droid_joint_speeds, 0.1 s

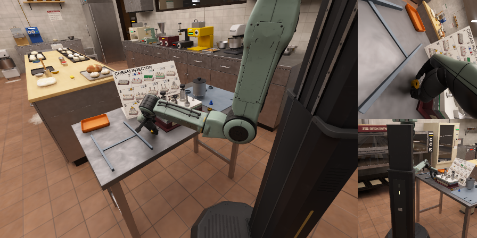R joints 14 -2 103 -32 -72 17, 491 -219 19, -22 -30 -93, 80 -60 1, 18, tips 19 31 148, 20 84 149, 8 53 86, -13 49 77. Torso joints 747. Base. Camera 211 472 535, 16 -83 -53, -99 -15 -6

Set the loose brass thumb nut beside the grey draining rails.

[-0.01, 0.00, 0.13, 0.02, -0.11, -0.06, 0.95, 0.000, 0.000, 0.000, 0.000, 0.000, 0.000, -0.004, 0.000, -0.022, 0.000, 0.001, -0.011, 0.001, 0.000, 0.000, 0.00]
